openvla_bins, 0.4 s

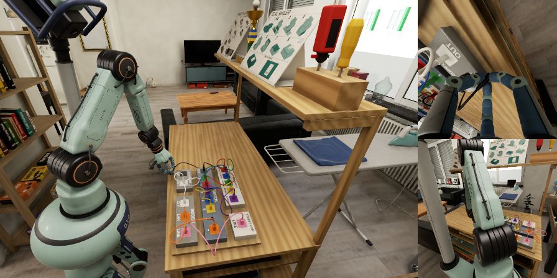R -208 178 1073, 33 80 50, -54 -27 80, 10, tips 0 -14 146, 11 6 146, -12 7 146. Base. Camera 1580, 0 -87 -50

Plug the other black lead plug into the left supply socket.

144 113 122 128 127 126 0 128 128 128 128 128 128 128 128 128 128 128 128
